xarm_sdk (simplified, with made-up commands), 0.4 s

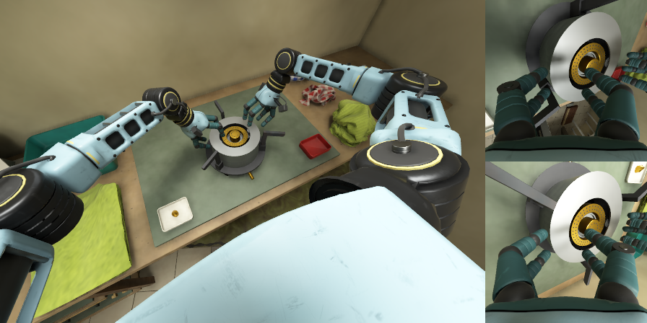R 482 -345 171, 6 47 -88, 10 88 47, 52, tips 19 -34 131, 19 34 131, -19 34 131, -19 -34 131. L 501 -173 172, -5 -47 -88, -10 -88 47, 52, tips 19 34 131, 19 -34 131, -19 -34 131, -19 34 131. Base. Head -34 59. Camera 111 -40 665, 42 -29 -86, -56 -83 0
right.set_servo_cartesian([481.5, -344.8, 171.0, 152.0, 0.2, 173.3])
right.set_gripper_position(392)
right.move_thumb(18.7, -33.7, 131.0)
right.move_index(18.6, 34.0, 131.5)
right.move_middle(-18.6, 33.9, 131.1)
right.move_ring(-18.6, -33.7, 131.1)
left.set_servo_cartesian([501.0, -173.1, 171.6, 152.0, -0.1, -6.7])
left.set_gripper_position(396)
left.move_thumb(18.6, 34.2, 131.2)
left.move_index(18.6, -34.1, 131.5)
left.move_middle(-18.6, -34.1, 131.5)
left.move_ring(-18.6, 33.9, 131.3)
base.move(0.0, 0.0, 0.0)
head.move(-33.9, 59.0)

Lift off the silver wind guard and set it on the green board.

right.set_servo_cartesian([479.6, -343.6, 159.8, 152.0, 0.3, 173.4])
right.set_gripper_position(396)
right.move_thumb(18.8, -33.9, 131.0)
right.move_index(18.6, 34.3, 131.5)
right.move_middle(-18.6, 34.2, 131.2)
right.move_ring(-18.6, -34.0, 131.1)
left.set_servo_cartesian([500.7, -175.3, 160.5, 152.0, -0.2, -6.7])
left.set_gripper_position(400)
left.move_thumb(18.6, 34.4, 131.2)
left.move_index(18.6, -34.5, 131.5)
left.move_middle(-18.6, -34.5, 131.5)
left.move_ring(-18.6, 34.2, 131.5)
base.move(0.0, -0.1, 0.0)
